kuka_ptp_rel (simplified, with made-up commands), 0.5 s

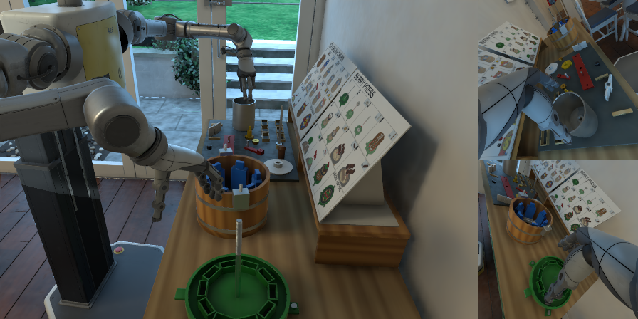R joints -10 89 12 131 97 -56 -11, 461 -408 1057, 0 0 -100, 68 73 0, 104, tips 9 -10 133, 25 112 135, 6 113 135, -11 113 131. L joints -3 80 2 109 112 -69 -57, 463 491 970, 1 -2 -100, -37 93 -2, 104, tips 9 10 133, 26 -112 135, 7 -112 135, -11 -43 71. Torso joints 774. Base. Camera 637 -931 1463, -11 86 -50, 99 14 2

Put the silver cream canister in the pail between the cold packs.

R: PTP_REL {A1 -0.06, A2 -0.02, A3 0.06, A4 0.00, A5 0.00, A6 0.00, A7 -0.03}
L: PTP_REL {A1 0.37, A2 -2.64, A3 -2.77, A4 -1.19, A5 -2.68, A6 1.07, A7 -1.59}
L: GRIP(103.5)
